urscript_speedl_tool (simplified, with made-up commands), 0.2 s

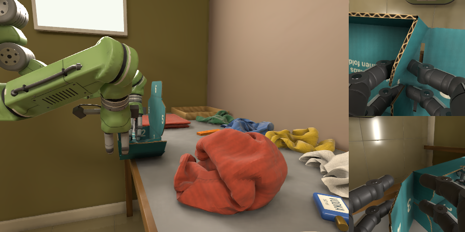R -158 159 543, -17 79 59, -23 -61 76, 30, tips 18 -23 147, 18 23 146, -18 23 146, -18 -25 147. L -171 223 828, -1 94 -33, -34 31 89, 0, tips 18 6 145, 18 -7 146, -18 -7 146, -18 5 144. Base. Camera 241, 0 16 99, 100 0 0

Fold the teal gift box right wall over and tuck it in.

right: speedl(in_tool([-0.006, 0.182, -0.018, 0.03, 0.02, 0.00]), a=5)
right: rq_move(195)
right: set_thumb([0.000, 0.000, 0.000])
right: set_index([0.000, 0.000, 0.000])
right: set_middle([0.000, 0.000, 0.000])
right: set_ring([0.000, 0.000, 0.000])
left: speedl(in_tool([0.000, 0.000, 0.000, 0.00, 0.00, 0.00]), a=5)
left: rq_move(254)
left: set_thumb([0.000, 0.000, 0.000])
left: set_index([0.000, 0.000, 0.000])
left: set_middle([0.000, 0.000, 0.000])
left: set_ring([0.000, 0.000, 0.000])
set_base([0.000, 0.000, 0.00])
